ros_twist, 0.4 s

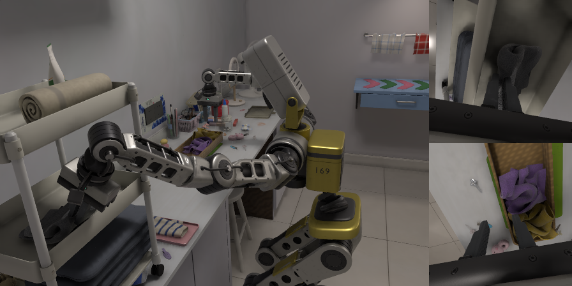R 496 -348 933, 0 0 -100, 100 -7 0, 40. L 383 699 1068, 52 3 -85, 85 4 52, 8. Base. Camera -159 1219 1492, 35 -86 -37, -93 -36 -6

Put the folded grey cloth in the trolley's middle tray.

right_twist: {linear: {x: 0.000, y: 0.000, z: 0.000}, angular: {x: 0.00, y: 0.00, z: 0.00}}
right_gripper: {position: 0.040}
left_twist: {linear: {x: 0.004, y: 0.005, z: 0.001}, angular: {x: 0.01, y: -0.03, z: 0.00}}
left_gripper: {position: 0.019}
cmd_vel: {linear: {x: 0.000, y: 0.000}, angular: {z: 0.000}}
